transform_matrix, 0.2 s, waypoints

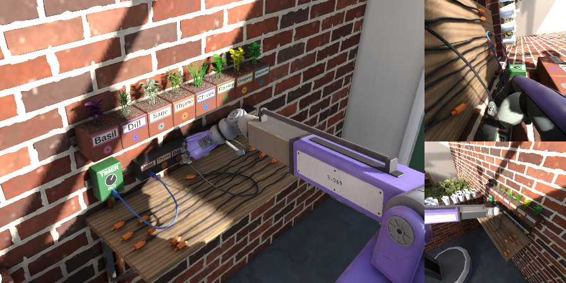R 807 -95 93, 70 -3 -72, 5 100 1, 0, tips 23 49 115, 15 70 123, 7 33 71, -8 29 66, -17 30 58. Base. Camera -41 696 878, 58 -62 -53, -73 -68 0
matrix: -0.716 0.052 0.696 0.807 0.046 0.999 -0.027 -0.095 -0.697 0.013 -0.717 0.093; gripper: 0.000; thumb: 0.023 0.049 0.115; index: 0.015 0.070 0.123; middle: 0.007 0.033 0.071; ring: -0.008 0.029 0.066; little: -0.017 0.030 0.058
base: 0.000 0.000 0.000

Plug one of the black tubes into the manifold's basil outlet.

matrix: -0.778 0.106 0.619 0.799 0.088 0.994 -0.059 -0.093 -0.622 0.008 -0.783 0.095; thumb: 0.024 0.055 0.110; index: 0.015 0.068 0.122; little: -0.016 0.031 0.058
